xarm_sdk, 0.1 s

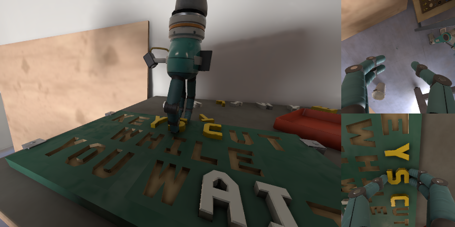R 403 91 34, 0 5 -100, 100 -1 0, 44, tips 0 -30 146, 12 30 147, -12 30 146. L 252 636 152, 0 0 -100, -43 -90 0, 56, tips 0 37 145, 12 -35 147, -12 -36 146. Base. Camera 183 31 132, 88 32 -34, 34 -94 0
right.set_servo_cartesian([403.5, 90.6, 34.4, -179.9, -3.0, 89.4])
right.set_gripper_position(294)
right.move_thumb(0.0, -30.4, 145.6)
right.move_index(11.5, 30.4, 146.5)
right.move_middle(-11.5, 30.4, 146.4)
left.set_servo_cartesian([251.5, 636.4, 152.2, -179.8, -0.1, -25.5])
left.set_gripper_position(378)
left.move_thumb(0.0, 37.4, 145.4)
left.move_index(11.5, -35.4, 146.6)
left.move_middle(-11.5, -36.1, 146.4)
base.move(0.0, 0.0, 0.0)

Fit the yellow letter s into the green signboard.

right.set_servo_cartesian([403.4, 90.6, 38.6, -179.8, -3.0, 89.4])
right.set_gripper_position(327)
right.move_thumb(0.0, -33.3, 145.5)
right.move_index(11.5, 34.0, 146.5)
right.move_middle(-11.5, 34.0, 146.4)
left.set_servo_cartesian([251.7, 636.6, 152.7, -179.8, -0.1, -25.5])
left.set_gripper_position(377)
left.move_thumb(0.0, 37.1, 145.3)
left.move_index(11.5, -36.1, 146.7)
left.move_middle(-11.5, -36.3, 146.3)
base.move(0.0, 0.2, 0.0)
